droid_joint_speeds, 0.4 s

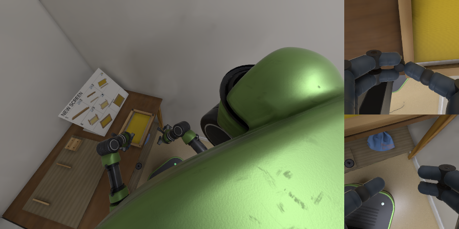R joints -3 -37 131 38 -78 55, 334 -141 876, 58 3 -82, 33 -92 20, 40, tips 0 -29 130, 12 28 130, -12 28 131. L joints -18 -13 120 25 -76 133, 407 76 878, 8 4 -100, 44 -90 0, 4, tips 0 12 129, 12 -10 131, -12 -10 130. Torso joints 666. Base. Head -37 62. Camera 82 -39 1653, 38 -28 -88, -60 -80 0

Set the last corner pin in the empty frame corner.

[0.00, 0.00, 0.00, 0.00, 0.00, 0.00, 0.68, 0.000, 0.000, 0.000, 0.000, 0.000, 0.000, 0.000, 0.000, 0.000, -0.28, 0.00, -0.09, -0.11, 0.09, 0.31, 0.99, 0.000, 0.000, 0.000, 0.000, 0.000, 0.000, 0.000, 0.000, 0.000, 0.000, 0.000, 0.000, 0.000, 0.00, 0.00]
